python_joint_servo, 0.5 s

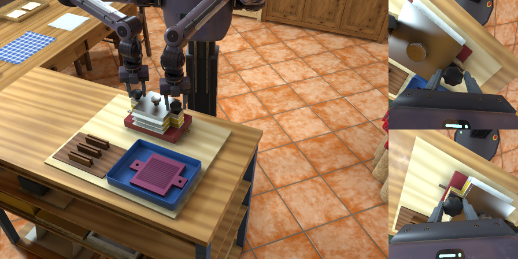R joints 115 54 -119 125 -75 7 147, 388 -217 148, -1 0 -100, -20 98 0, 45. L joints 126 -8 -133 94 -39 33 -155, 454 -49 148, 0 0 -100, -21 98 0, 54. Torso joints 783. Base. Camera 1584 165 1052, -74 -10 -67, -11 99 -2
right.servo_j([2.005, 0.934, -2.078, 2.178, -1.306, 0.123, 2.562])
right.gripper.move(0.045)
left.servo_j([2.202, -0.139, -2.329, 1.636, -0.681, 0.568, -2.712])
left.gripper.move(0.054)
torso.move(0.783)
base.move(0.000, 0.000, 0.000)

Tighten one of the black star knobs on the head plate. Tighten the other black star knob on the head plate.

right.servo_j([2.004, 0.934, -2.079, 2.184, -1.301, 0.114, 2.559])
right.gripper.move(0.054)
left.servo_j([2.202, -0.141, -2.327, 1.636, -0.684, 0.570, -2.706])
base.move(0.000, 0.000, 0.001)
